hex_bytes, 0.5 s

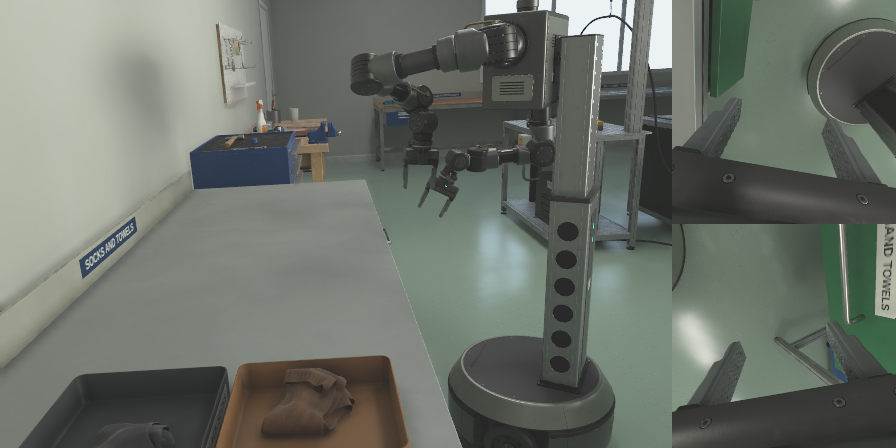R 333 545 2066, -47 88 -1, -88 -47 -2, 80. L 257 400 1843, -8 100 0, 100 8 2, 80. Base. Camera 1321, -1 27 96, 100 5 0

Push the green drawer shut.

done
